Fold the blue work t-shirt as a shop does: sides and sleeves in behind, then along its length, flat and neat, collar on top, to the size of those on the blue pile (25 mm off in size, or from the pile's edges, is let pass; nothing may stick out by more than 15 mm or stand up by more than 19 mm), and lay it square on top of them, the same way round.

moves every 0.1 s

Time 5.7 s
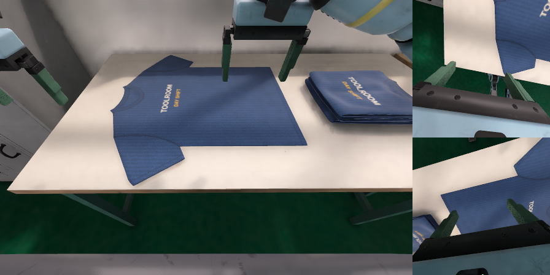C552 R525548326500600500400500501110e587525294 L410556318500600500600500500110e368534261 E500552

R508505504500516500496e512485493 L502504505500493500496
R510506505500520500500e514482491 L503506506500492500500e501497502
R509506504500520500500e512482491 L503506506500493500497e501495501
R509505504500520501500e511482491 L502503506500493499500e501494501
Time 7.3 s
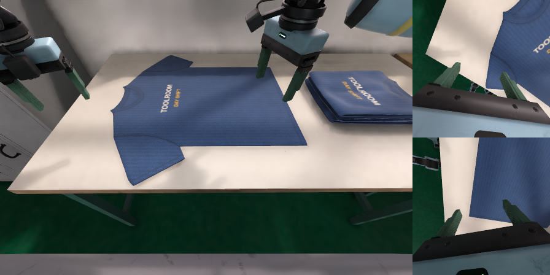C552 R541558334500600500462500593093e600518287 L414564328500600500591500542090e372531266 E500552

R509506505500520500495 L502505506500493500500
R509506505500520500500 L502505506500493500500
R509506504501519500500 L502505506501493500496
R509506504501519500500e505499497 L502505506501493500500
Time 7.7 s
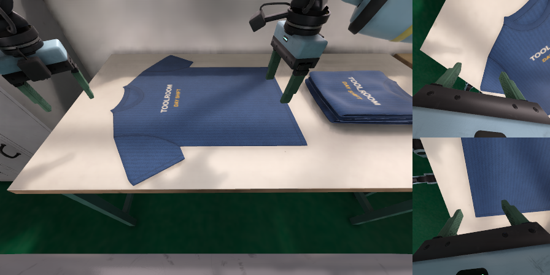C552 R545561336500600500491500600088e603519286 L414567331500600500586500551086e373531267 E500552

R509506504500519500496e504497497 L502505506500493500500
R509506505500519500500e504501498 L502505506500493500500
R510506505500519500500e504504499 L502505506500493500495
R510507504500519500500e504504499 L503505506500493500500
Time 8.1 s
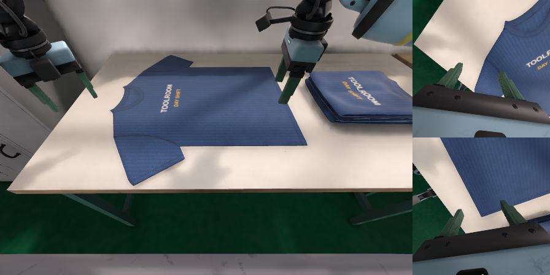C552 R549563337500600500516500599084e605519285 L415568333500600500581500559081e374532269 E500552

R509506504500519500496e504501498 L503505506500493500500
R509506504500519500500e503499498 L502505506500493500500
R509506505500520500500e503500498 L502505506500493500496
R509506505500520500500 L502505506500493500500
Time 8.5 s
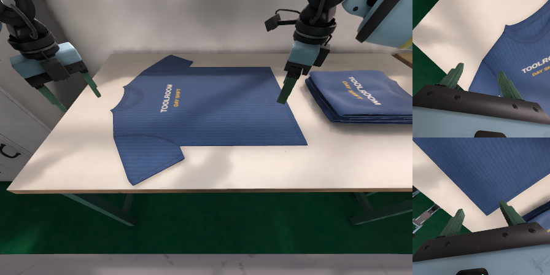C552 R553566340500600500548500588080e606519284 L416571336500600500573500569077e376533271 E500552

R509506505500519500495 L503505506500493500500
R509506504500519500500 L503505506500494500500
R509506504500519500500 L502505506500493500496
R509506504500519500500 L502505506500493500500
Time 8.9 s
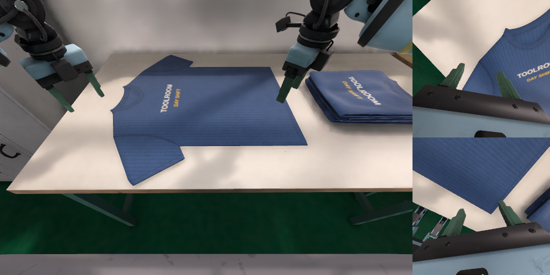C552 R557569341500600500571500570075e607520283 L417573338500600500565500576073e378533273 E500552

R509506505500519500496 L502505506500493500500
R509506505500519500500 L502505506500493500500
R509506505500520500500 L502505506500493500495
R510506504500520500500 L503505506500493500500
